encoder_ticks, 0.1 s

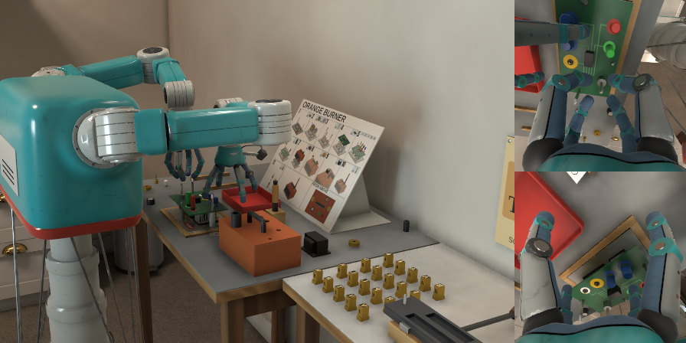R joints 88 34 -79 101 -90 83 87, 416 -55 83, 0 0 -100, -100 5 0, 126, tips 0 -73 123, 73 0 123, 0 72 123, -72 0 124. L joints 98 29 -79 116 -87 82 -25, 316 11 127, 4 -2 -100, -66 -75 -1, 30, tips 0 22 123, 22 0 123, 0 -22 123, -21 0 123. Torso joints 395. Base. Camera -359 -1467 638, 50 82 -30, 86 -52 0
3054,2433,1147,3196,1018,2992,3040,126,0,-73,123,73,0,123,0,72,123,-72,0,124,3161,2381,1153,3371,1062,2979,1763,30,0,22,123,22,0,123,0,-22,123,-21,0,123,395,0,0,2048

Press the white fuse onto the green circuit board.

3075,2481,1173,3284,1050,3015,2949,126,0,-73,124,73,0,123,0,72,123,-72,0,124,3153,2486,1138,3432,1076,2964,1745,31,0,22,123,22,0,123,0,-22,123,-22,0,123,391,0,0,2048
